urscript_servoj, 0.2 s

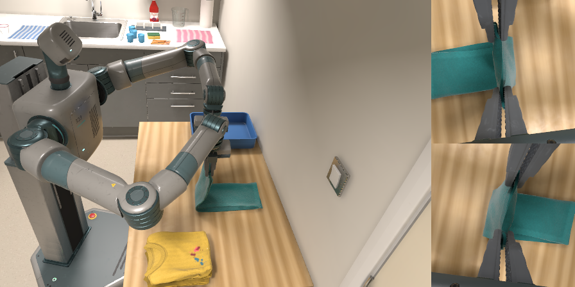R joints 90 24 -77 95 -83 91 -34, 608 -27 979, -3 23 -97, 96 28 4, 8. L joints 108 30 -101 103 107 -75 -3, 585 73 977, 1 -16 -99, -96 -27 4, 6. Torso joints 631. Base. Camera 704 -914 1798, -7 79 -61, 98 16 8
servoj([1.5777, 0.4229, -1.3432, 1.6650, -1.4496, 1.5879, -0.6007]) # right
rq_move(238) # right
servoj([1.8832, 0.5173, -1.7652, 1.8038, 1.8710, -1.3161, -0.0524]) # left
rq_move(242) # left
set_torso([0.631])
set_base([0.000, 0.000, 0.0000])

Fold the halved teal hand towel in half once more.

servoj([1.5714, 0.3832, -1.3512, 1.5621, -1.4930, 1.5651, -0.6707]) # right
rq_move(244) # right
servoj([1.8587, 0.5033, -1.7679, 1.7034, 1.8472, -1.3323, -0.1259]) # left
rq_move(243) # left
